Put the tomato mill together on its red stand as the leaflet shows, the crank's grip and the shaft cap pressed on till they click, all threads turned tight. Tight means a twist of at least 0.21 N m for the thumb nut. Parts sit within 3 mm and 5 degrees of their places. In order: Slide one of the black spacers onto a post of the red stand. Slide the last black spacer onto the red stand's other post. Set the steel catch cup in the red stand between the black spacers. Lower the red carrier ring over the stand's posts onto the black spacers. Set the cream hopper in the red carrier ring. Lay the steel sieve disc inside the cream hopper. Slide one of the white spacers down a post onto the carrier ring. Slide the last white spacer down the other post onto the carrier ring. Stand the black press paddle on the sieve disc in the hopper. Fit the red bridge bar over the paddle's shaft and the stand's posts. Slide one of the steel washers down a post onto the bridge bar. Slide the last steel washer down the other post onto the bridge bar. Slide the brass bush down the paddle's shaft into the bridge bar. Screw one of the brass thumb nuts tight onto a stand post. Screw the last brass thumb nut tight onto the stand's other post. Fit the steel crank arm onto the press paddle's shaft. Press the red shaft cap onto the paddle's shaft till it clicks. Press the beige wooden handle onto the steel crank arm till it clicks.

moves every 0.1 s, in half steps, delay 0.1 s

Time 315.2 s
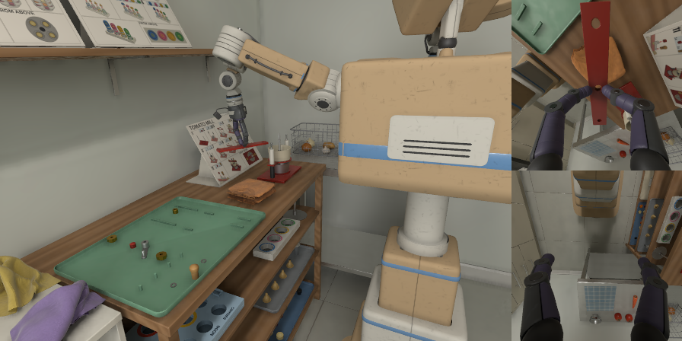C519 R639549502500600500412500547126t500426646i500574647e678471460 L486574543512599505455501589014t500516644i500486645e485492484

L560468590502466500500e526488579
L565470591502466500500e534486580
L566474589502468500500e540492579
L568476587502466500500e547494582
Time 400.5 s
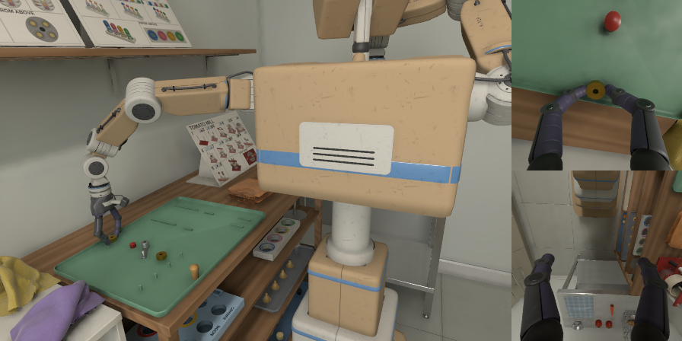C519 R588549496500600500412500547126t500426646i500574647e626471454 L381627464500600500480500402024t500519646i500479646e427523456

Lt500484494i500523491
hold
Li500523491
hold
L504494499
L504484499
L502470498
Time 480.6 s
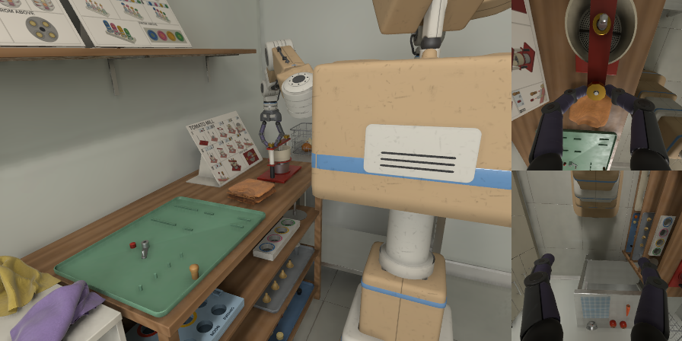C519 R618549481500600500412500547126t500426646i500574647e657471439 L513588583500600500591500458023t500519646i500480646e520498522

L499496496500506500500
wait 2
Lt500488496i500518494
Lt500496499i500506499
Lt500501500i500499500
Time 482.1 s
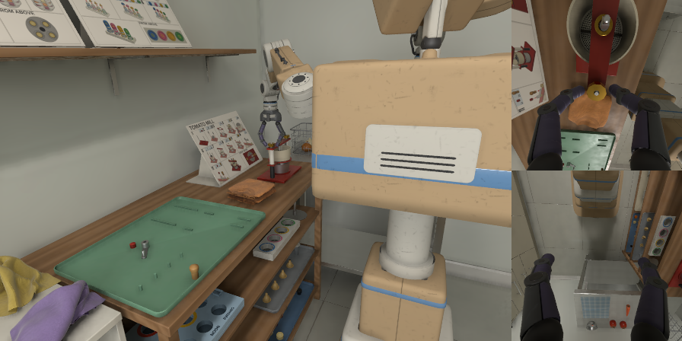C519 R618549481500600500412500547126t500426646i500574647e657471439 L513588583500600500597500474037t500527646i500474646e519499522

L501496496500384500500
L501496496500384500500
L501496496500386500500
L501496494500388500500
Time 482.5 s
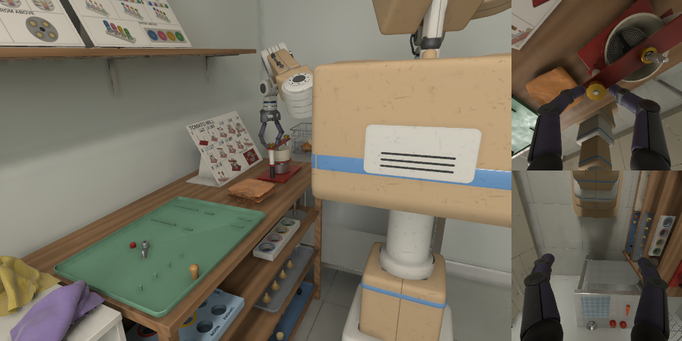C519 R618549481500600500412500547126t500426646i500574647e657471439 L513588583500600500584500555037t500527646i500474646e517502523

L501498494500386500500
L501496496498384502500
L501496496498384502500e513518508
L503496493500386500500
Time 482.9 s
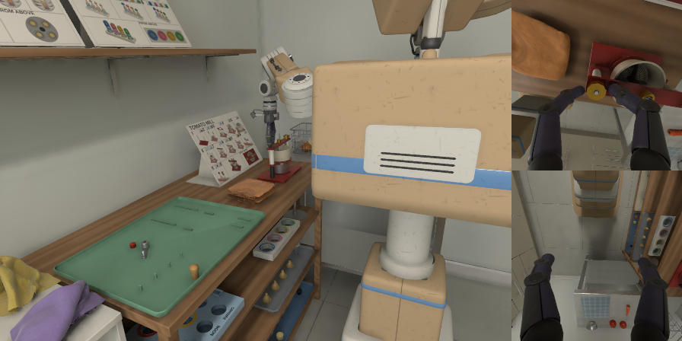C519 R618549481500600500412500547126t500426646i500574647e657471439 L513588583500600499515501599037t500527646i500474646e518506524

L501496494500386500500e500504502
L499498494500386500500
L501496494500384500500e504504501
L501496496500386500500
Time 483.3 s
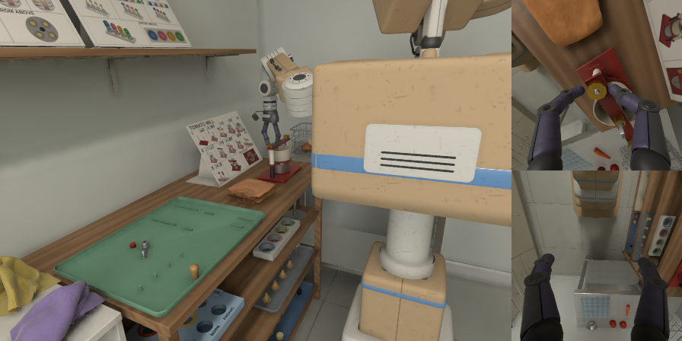C519 R618549481500600500412500547126t500426646i500574647e657471439 L513588583500600500436501577037t500527646i500474646e518506524

L501496494500386500500e504504501
L501498494500386500500e504504501
L501496494500384500500e502504502
L501496496500386500500e505508503
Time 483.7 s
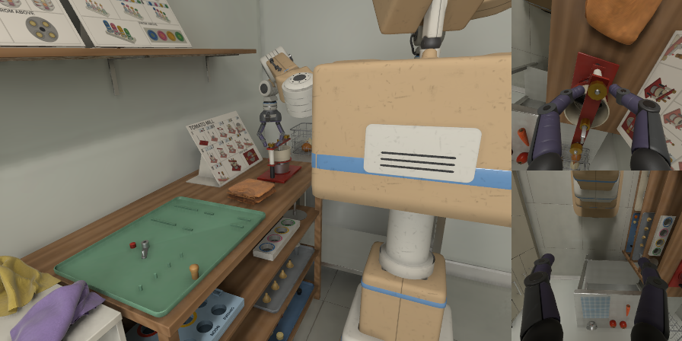C519 R618549481500600500412500547126t500426646i500574647e657471439 L513588583501600500400501506037t500527646i500474646e518506524

L501496496500382500500e505510503
L499496494500384502500e504504501
L499496494500386502500
L501496496502384500500e505510503
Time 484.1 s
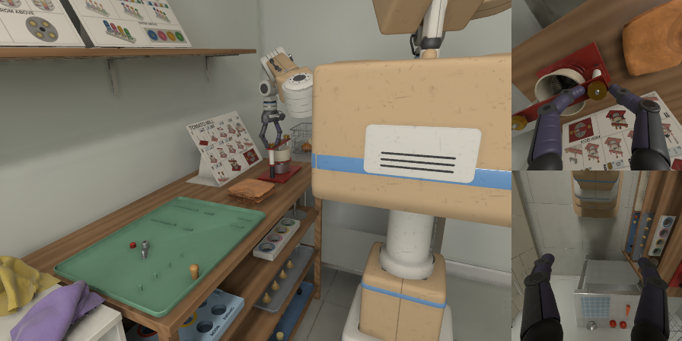C519 R618549481500600500412500547126t500426646i500574647e657471439 L513588583500600500430500429037t500527646i500474646e518506524

L501498496502392500500e502504502
L501496494500432500500
L501496494500474500500
hold
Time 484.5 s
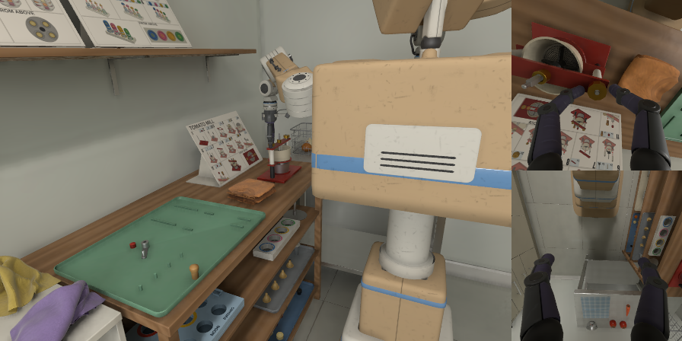C519 R618549481500600500412500547126t500426646i500574647e657471439 L513588583500600500484500401037t500527646i500474646e518506524

hold
Lt500494500i500505500
hold
Lt500494500i500505500
Li500505500
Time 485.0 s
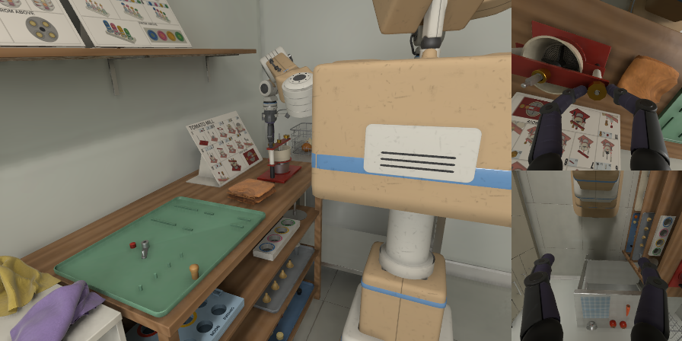C519 R618549481500600500412500547126t500426646i500574647e657471439 L513588583500600500484500401028t500522646i500478646e517506524

Lt500500499i500505500
Lt500497499i500502499
Lt500493498i500506498
Lt500489497i500511496
Li500512496
Lt500490497i500513496
L501496496500506500500
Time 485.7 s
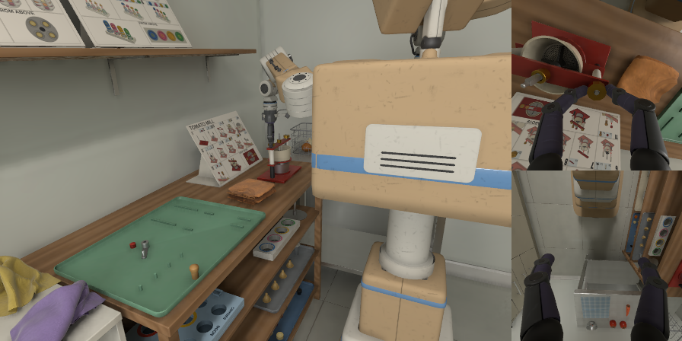C519 R618549481500600500412500547126t500426646i500574647e657471439 L513588583500600500484500401024t500520646i500480646e517506524

L501496496500546500500
L501496496500588500500
L501496496500612500500
L501496496500616500500
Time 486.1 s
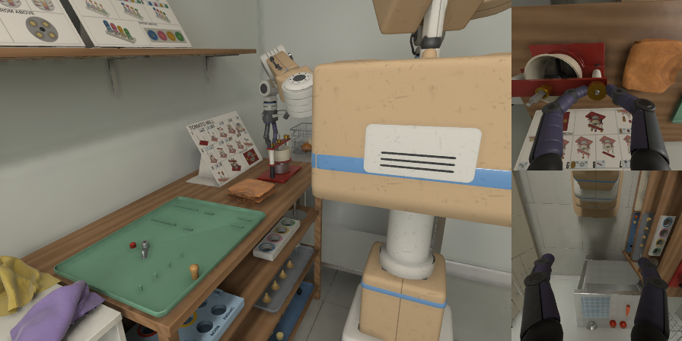C519 R618549481500600500412500547126t500426646i500574647e657471439 L513588583500600500445500416024t500520646i500480646e517504524

L501496496502618500500
L501496496502616500500
L502496498500616500500
L502496498500616500500
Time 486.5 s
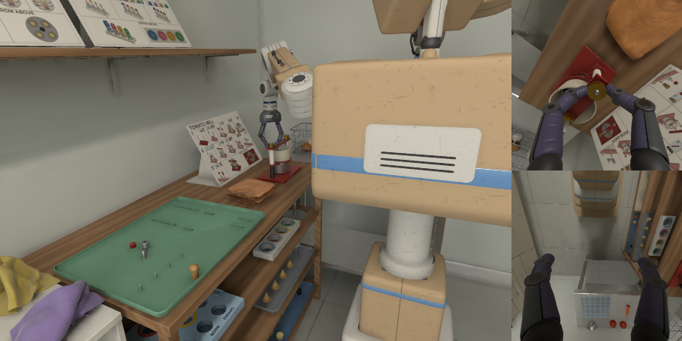C519 R618549481500600500412500547126t500426646i500574647e657471439 L513588583500600500401500486024t500520646i500480646e517500522

L502496498500614500500
L501496496500616500500
L501496496500616500500
L501496496500616500500
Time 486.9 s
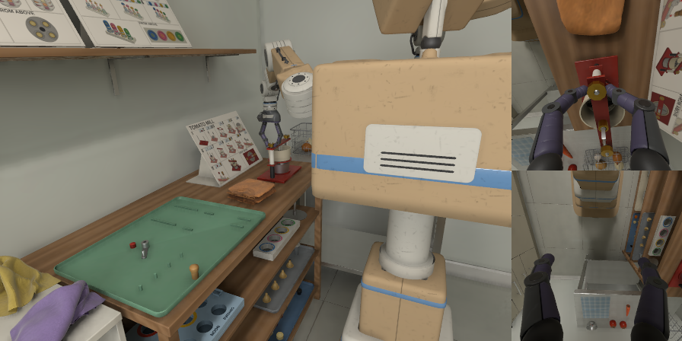C519 R618549481500600500412500547126t500426646i500574647e657471439 L513588583500600499424500565024t500520646i500480646e519499522

L501496496500614500500
L501496496500614498500
L501496496500612498500
L501496496500614500500
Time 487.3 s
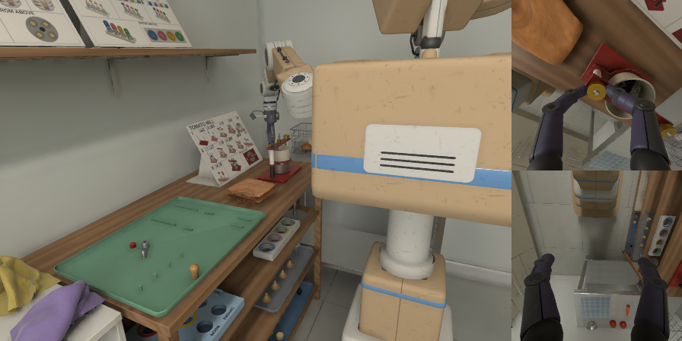C519 R618549481500600500412500547126t500426646i500574647e657471439 L513588583500600499497501600024t500520646i500480646e520499522

L503496495502616500500
L501496496502616500500
L501496496500616500500
L501496496500616500500
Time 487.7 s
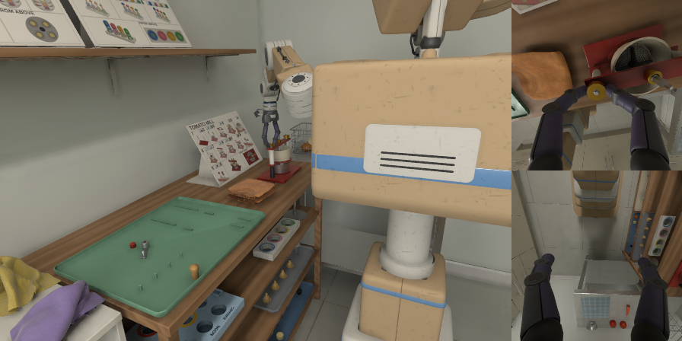C519 R618549481500600500412500547126t500426646i500574647e657471439 L513589583500600500572500569023t500520646i500480647e520498522

L501496496500616500500
L501496496500614500500
L501496496500616500500
L501496496500606500500
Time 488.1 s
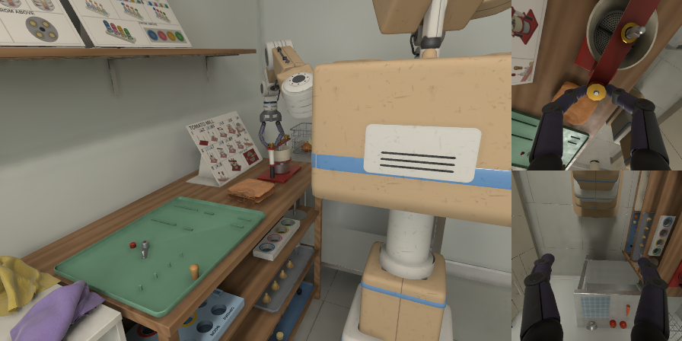C519 R618549481500600500412500547126t500426646i500574647e657471439 L513589583500600499600500493023t500520646i500480647e520498522

L501496496502570500500
L501496496502526500500
hold
hold
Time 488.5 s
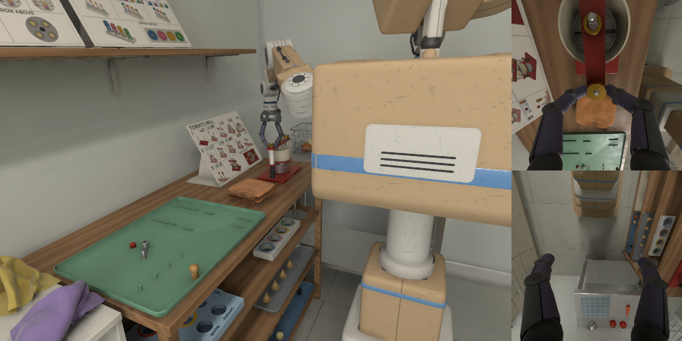C519 R618549481500600500412500547126t500426646i500574647e657471439 L513589583500600500588500453024t500520646i500480647e520498522

Lt500493498i500510497
Lt500498499i500503499
Lt500501500i500499500
Lt500503500i500497500
Lt500505500i500495500
Lt500506500i500494500
Lt500504500i500497500
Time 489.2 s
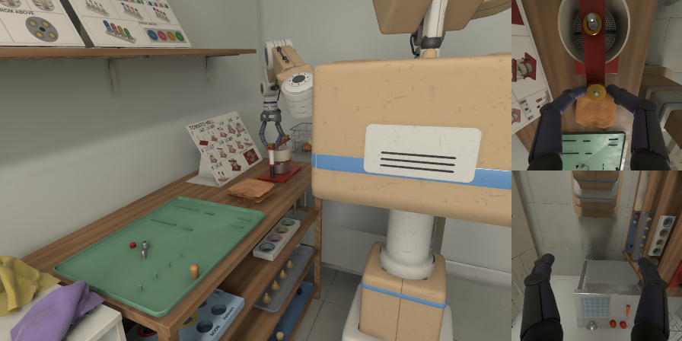C519 R618549481500600500412500547126t500426646i500574647e657471439 L513589583500600500588500453032t500524646i500476647e520498522

hold
L499496496500492500500e495514505
L499496496500454500500e493520507
L501496496500412500500
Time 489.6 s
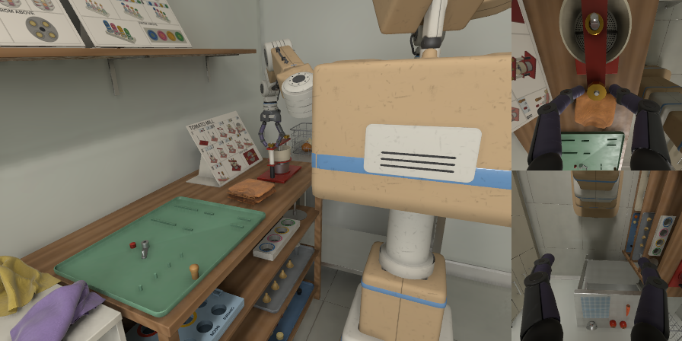C519 R618549481500600500412500547126t500426646i500574647e657471439 L513589583500600500591500458037t500527646i500473647e519498522

L501496496500390500500
L501496496500382500500
L501496494500384500500
L501496496500384500500
